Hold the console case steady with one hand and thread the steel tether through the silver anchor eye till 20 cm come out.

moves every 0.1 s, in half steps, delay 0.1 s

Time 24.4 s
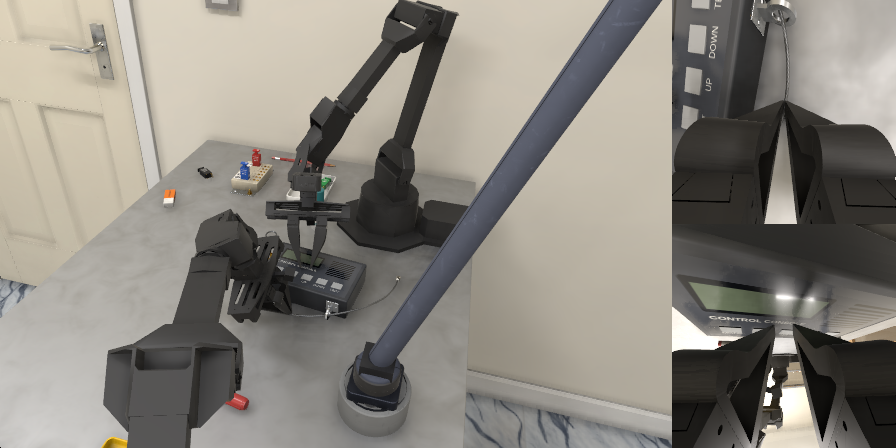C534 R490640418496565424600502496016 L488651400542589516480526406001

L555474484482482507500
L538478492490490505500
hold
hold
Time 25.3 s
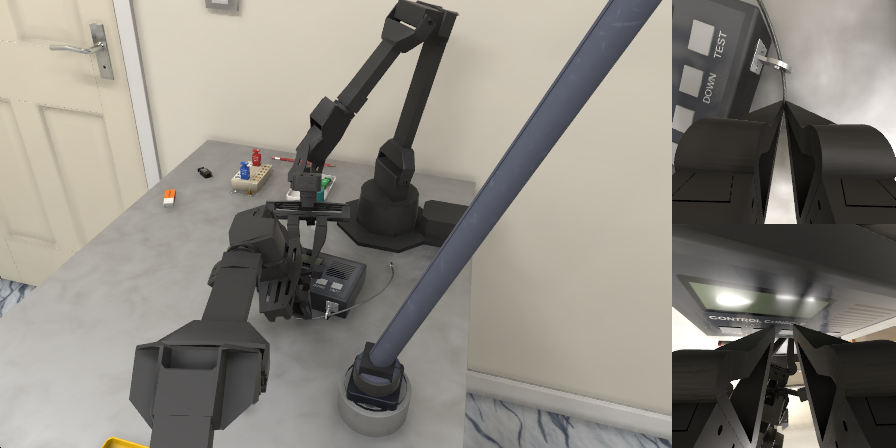C534 R490640418496565424600502496016 L496651397537593509490514401006

hold
L504470504506502500504
L504438502510500499500
L502406496512500499506
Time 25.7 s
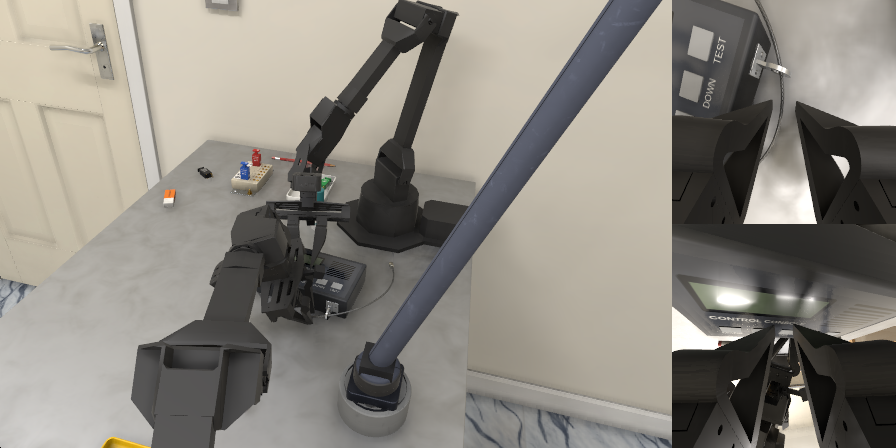C534 R490640418496565424600502496016 L496651397537593509490514401021

L497378490
R504506506504500498500 L493348486516498499506
R498476498500500502500 L490336477
R492446497496500506506 L488330467512498499507
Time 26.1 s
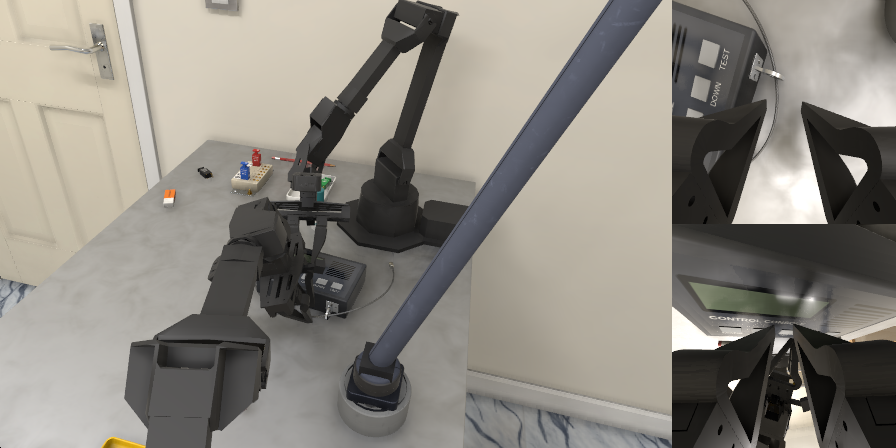C534 R490640418496565424600502496016 L496645395537593509490514402033

R490418505 L489322459
R487398517495498510521 L493330456
R488390539 L496364468
R489398549 L497400480
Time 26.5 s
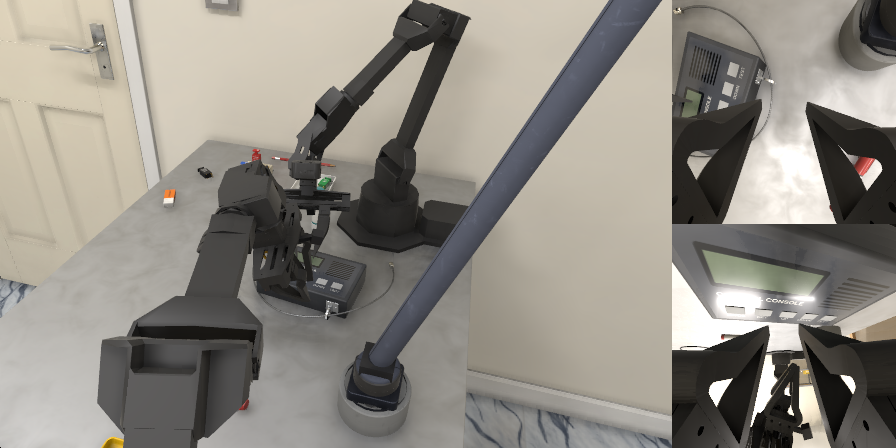C534 R490632419496564423600501496031 L495627389537592510490514402040

R492424539
hold
hold
hold
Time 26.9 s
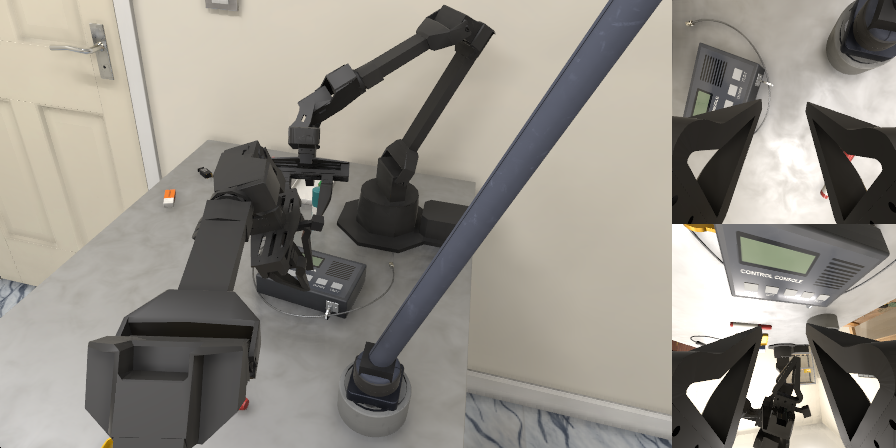C534 R490622425496564423600502496040 L495622387537592510490515402040

hold
hold
hold
hold
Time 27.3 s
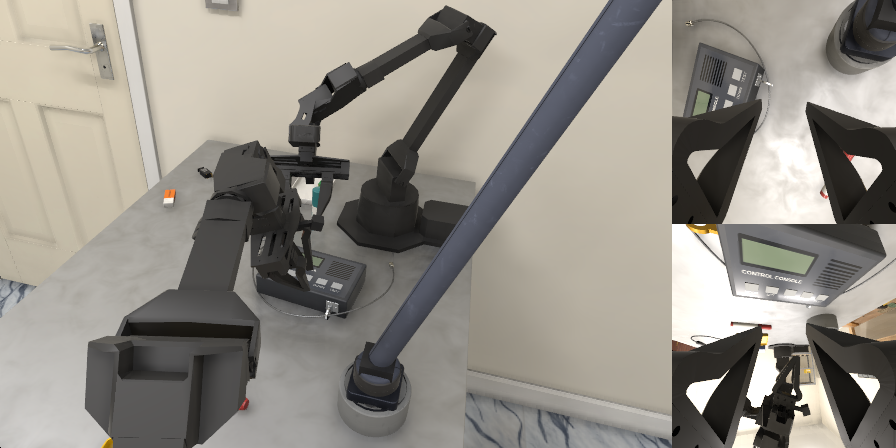C534 R490621425496564423600502497040 L495622387537592510490515402040

hold
hold
hold
hold
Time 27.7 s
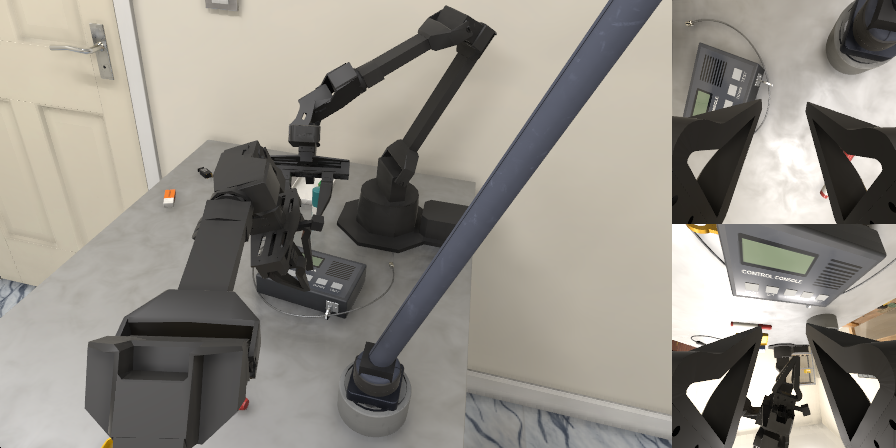C534 R490621425496564423600502497040 L495622387537592510490515402040

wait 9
R494484500
hold
hold
hold
R494484498
done
